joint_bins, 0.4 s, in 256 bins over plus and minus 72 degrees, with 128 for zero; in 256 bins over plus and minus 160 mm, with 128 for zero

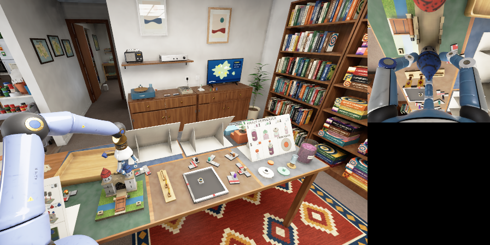R joints -8 39 -43 99 32 56 -16, 494 -171 179, 0 0 -100, 85 -52 0, 47, tips 0 -32 146, 28 16 146, -26 15 146. Torso joints 580. Base. Camera -207 -302 801, 85 -24 -47, -29 -96 -2

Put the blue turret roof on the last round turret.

128 129 129 128 128 127 128 57 128 128 128 127 127 128 128 128 128 128 128 128 128
